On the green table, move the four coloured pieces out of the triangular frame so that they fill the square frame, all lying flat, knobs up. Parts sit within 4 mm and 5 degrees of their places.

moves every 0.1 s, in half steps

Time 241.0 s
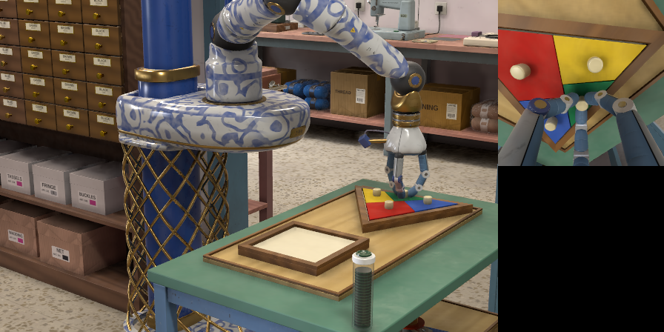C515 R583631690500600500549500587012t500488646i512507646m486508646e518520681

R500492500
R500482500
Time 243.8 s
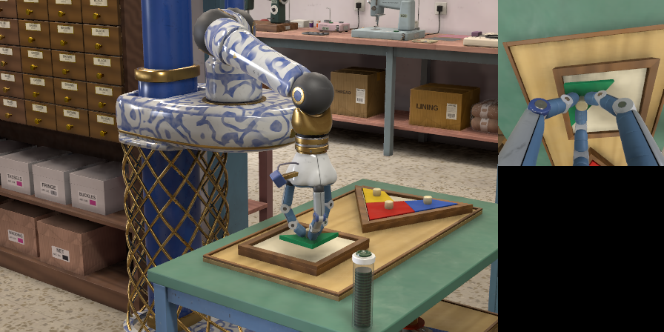C515 R525624606500600500474500597012t500488647i512507646m486508646e483540672

Rm515491491
hold
R502498499
hold
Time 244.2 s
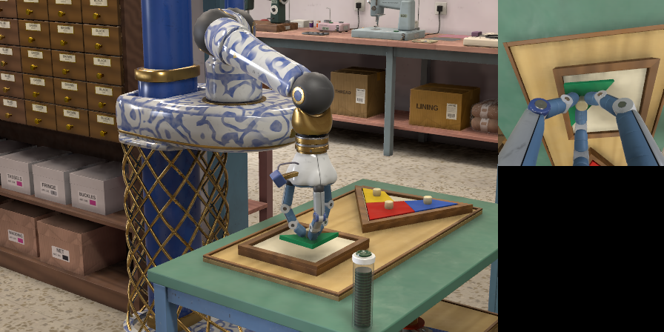C515 R525623605500600500474500597012t500488647i512507646m486508646e483540671

hold
hold
R501502497
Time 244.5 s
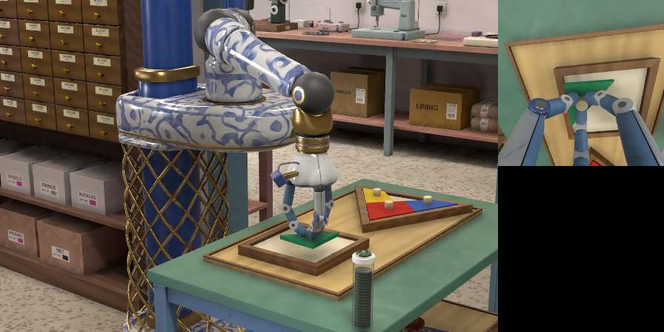C515 R525623605500600500474500597012t500488647i512507646m486508646e483540671

R502508496500498500500
R504514495
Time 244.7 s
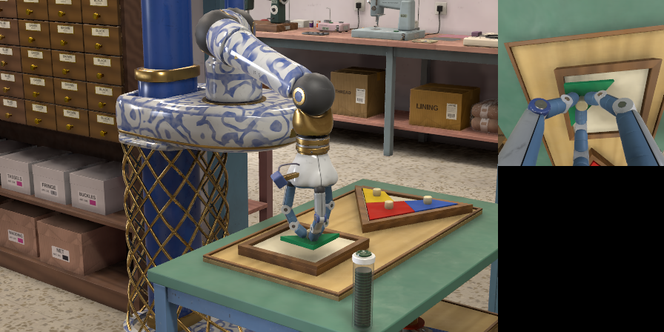C515 R526624605500600500474500597012t500488647i512507646m486508646e484541671

R504518495
R503520498e512506499
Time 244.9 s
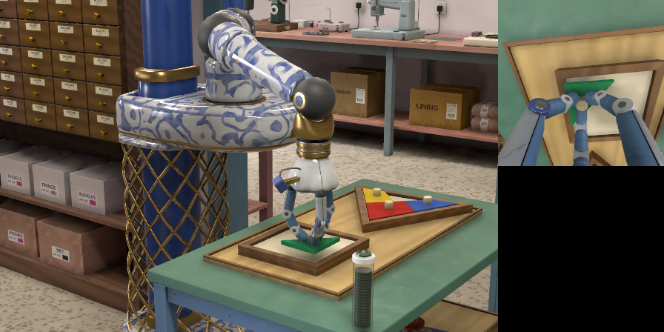C515 R526626604500600500473500596012t500488647i512507646m486508646e485543671

R502518499e510500501
R501514497e508500502
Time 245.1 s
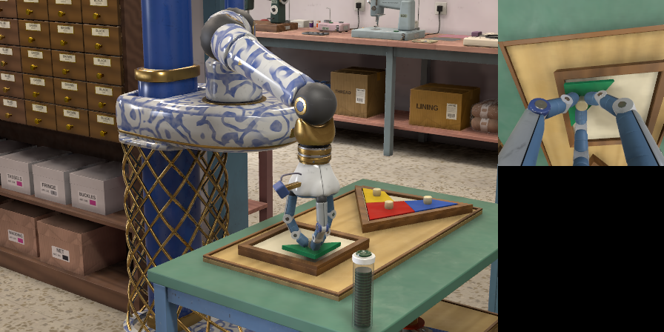C515 R526628604500600500473500596012t500488647i512507646m486508646e486543671

R499512498e507500500
R501508497e509502499
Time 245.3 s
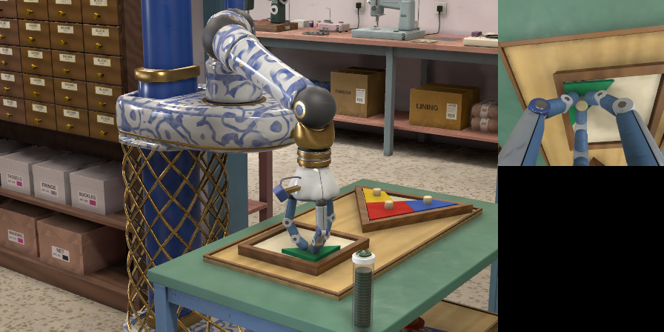C515 R526630604500600500473500596012t500488647i512507646m486508646e487543671

R501506494e511500502
hold
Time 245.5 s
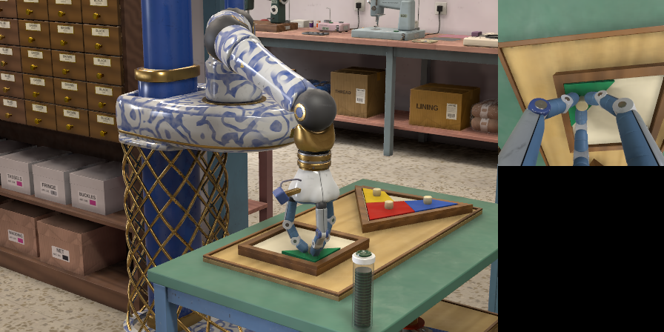C515 R526631604500600500474500596012t500488646i512508646m486509646e488543671

Rt500512494i485492491m516490490
Rt500513493i483490489m518488488
R502500499t500515492i481489488m520487487
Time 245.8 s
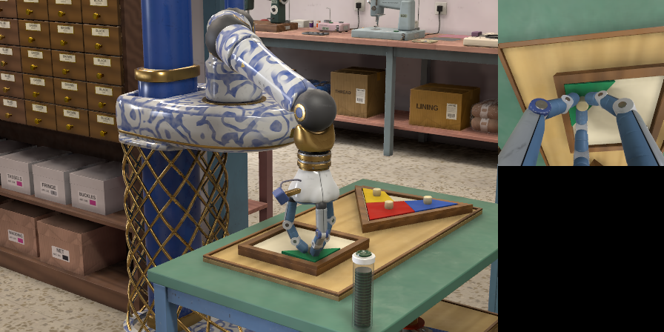C515 R526631604500600500474500596012t500489646i512508646m486509646e489543671

Rt500512494i485491491m516489490
R502502499t500504498i495497497m506496497
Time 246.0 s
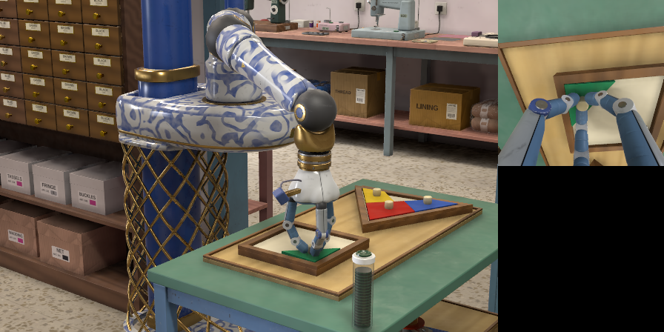C515 R526631604500600500474500596012t500489646i512508646m486509646e489543671

Rt500499500i501500500m499500500
R502502499t500498500i501501500m499501500
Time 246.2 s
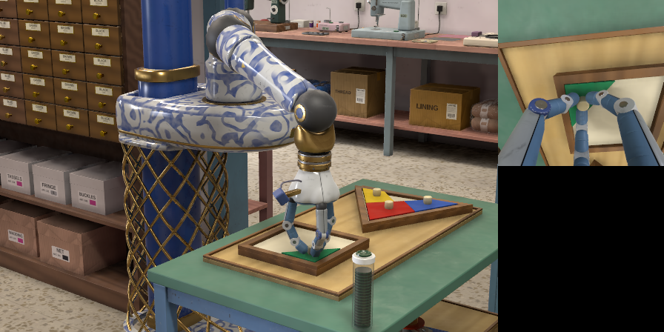C515 R526631603500600500474500596015t500488646i514509646m485510647e489543671

Rt500498500i501501500m498501500
R500492500t500497500i501501500m498501500
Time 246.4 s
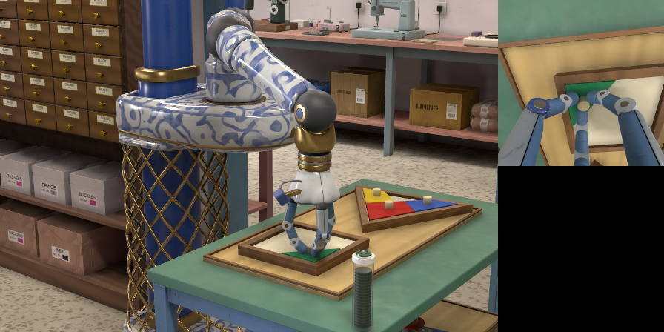C515 R526631603500600500473500596017t500487646i515510647m485510646e489543671

R500482500t500493500i504502499m494502500
R502466503t500490500i507504500m492503500
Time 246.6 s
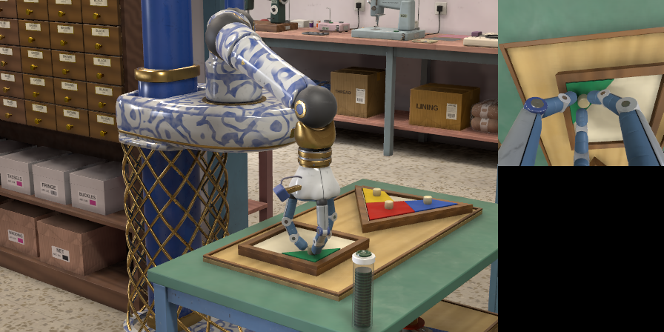C515 R526628603500600500474500596022t500483646i516510646m482511646e489542671

R507456510i506503500m494502500
R520462523t500495500i503501500m498501500
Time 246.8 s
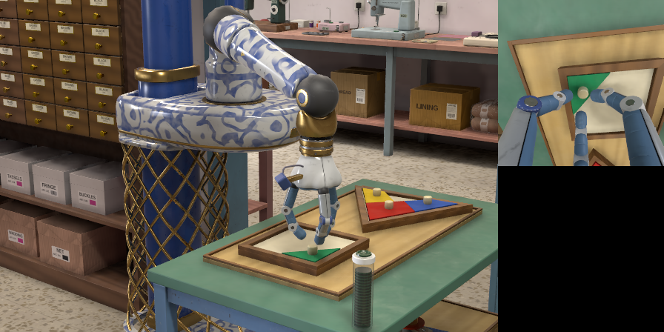C515 R528623605500600500474500596032t500477646i521513646m478513646e487539671

R535478537i501500500m501499500
R552490556500502500500
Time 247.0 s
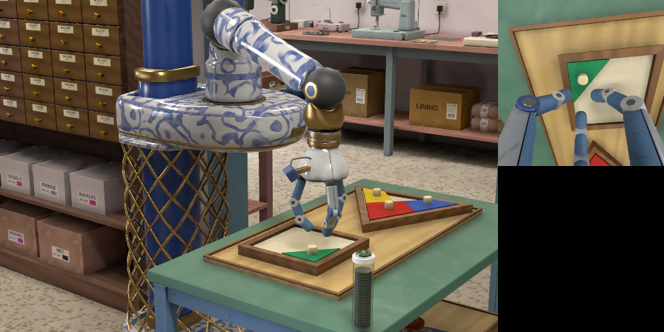C515 R532622609500600500474500596033t500476646i521512646m478513646e487535672

R564496570
R572500579502502499500e517462508
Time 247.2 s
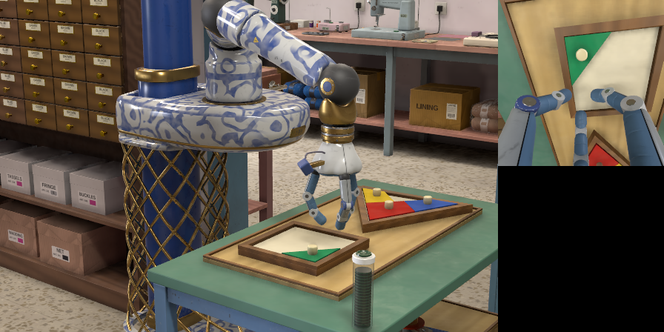C515 R540622618500600499474501597032t500476646i521512646m479512646e487531673

R577500583502504499500e524466508
R577500586e529472507
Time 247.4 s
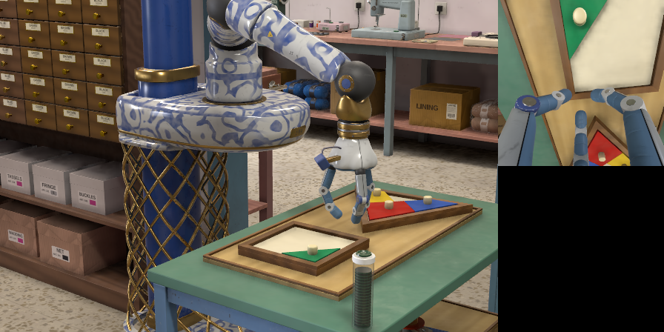C515 R548622627500600499476500597032t500476646i521512646m479512646e489527674

R577500586502502499500
R579500585502502499500
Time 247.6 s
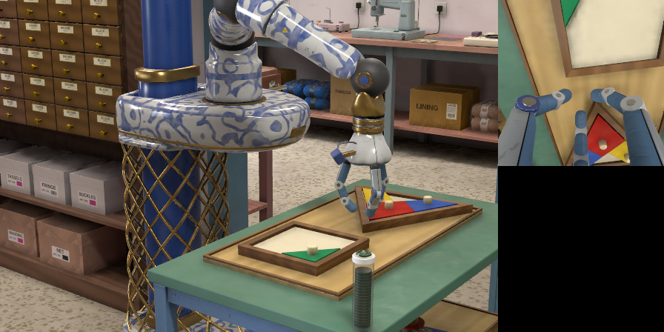C515 R554622634500600500477500597032t500476646i521512646m479512646e493524674

R579500585502502499500
R577498583500502500500
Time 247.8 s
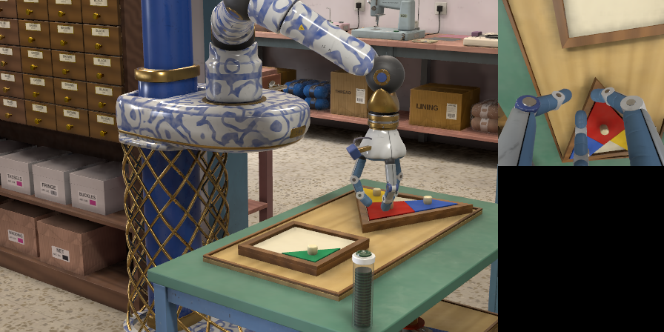C515 R565622646500600500478500597032t500476646i521512646m479512646e498522675

R577498583500504500500e555484514
R579500585e559488516
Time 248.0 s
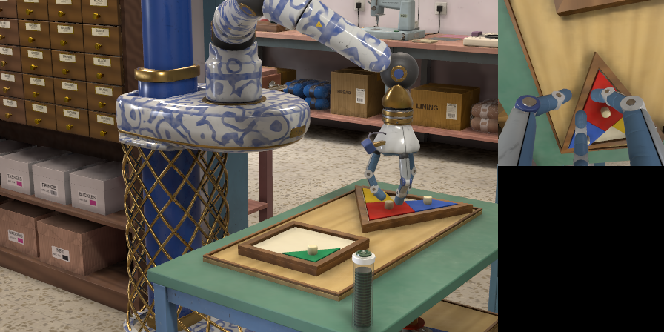C515 R573621655499600499479500598032t500476646i521513646m479512646e504521677

R576500584502502499500e559494516
R574502581502502499500e560498518
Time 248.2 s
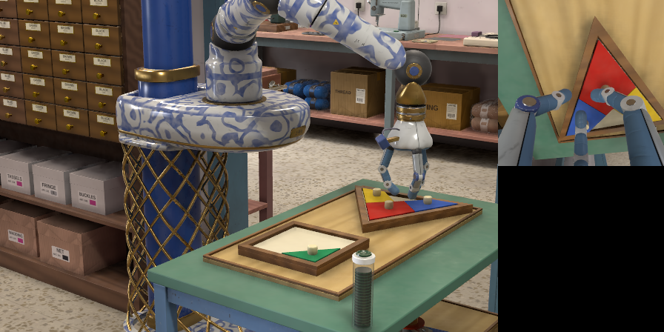C515 R582622664500600500480500598032t500476646i521513646m479512646e511520678

R570506576501502497500
R557512563
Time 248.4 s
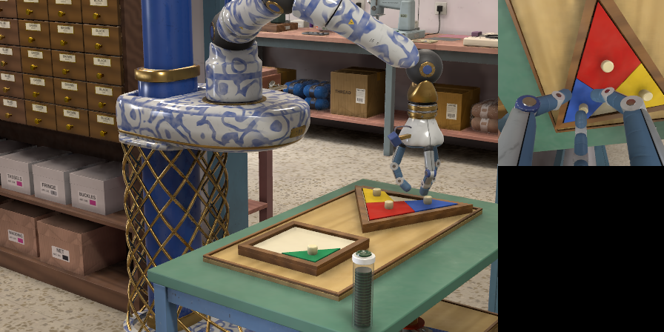C515 R589623672500600500480500598032t500476646i521513646m479512646e517520681

R542516549500502500500
R526514528
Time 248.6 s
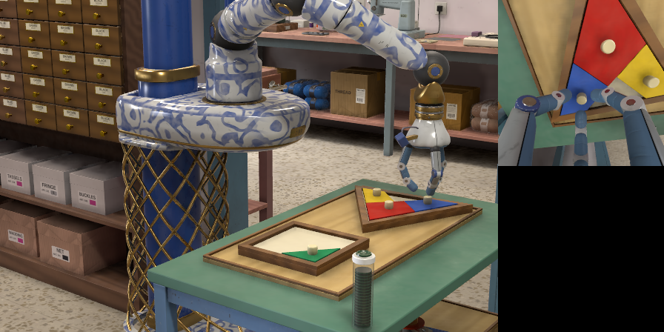C515 R593624676500600500481500598032t500476646i521513646m479512646e522521682

R513508513
hold
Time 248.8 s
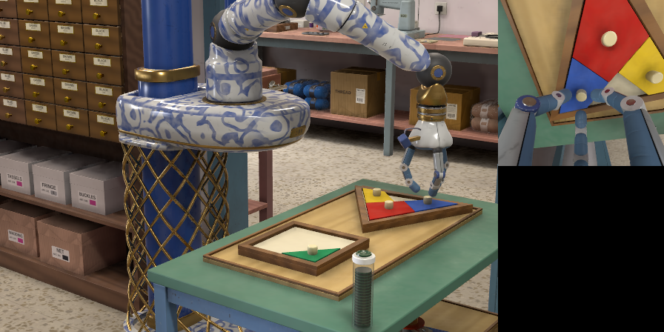C515 R594625677500600500481500598032t500476646i521512646m479512646e524522682

R500500500
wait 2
R500508500t500505500i497498500m504498500
